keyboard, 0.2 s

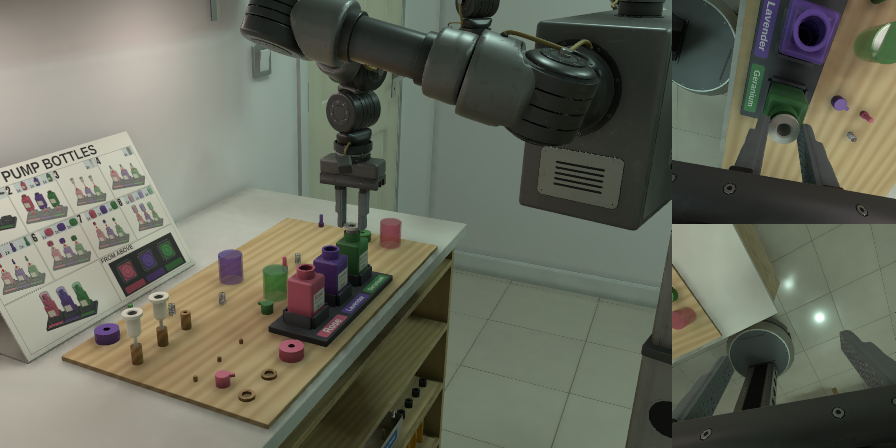R 309 296 1595, 0 100 0, 64 0 77, 110. L 32 457 1208, 0 100 0, -91 0 41, 30. Base. Camera 595, 0 36 93, 100 0 0

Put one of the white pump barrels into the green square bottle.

L> a1 f4 s1 x8
